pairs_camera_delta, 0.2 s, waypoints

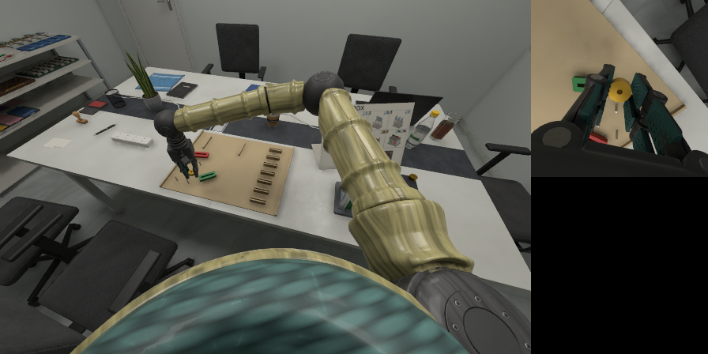R -309 -25 795, 1 63 78, -98 17 -13, 24. Base. Head -15 51. Camera 729, 0 -63 -78

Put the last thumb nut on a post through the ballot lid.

position x=+4 y=-23 z=-27 rotation rx=-0.2 ry=-6.0 rz=-7.4 grip=-24 | base forward=+0 left=+0 turn_left=+0.0 | head pan=+0.1 tilt=+0.0
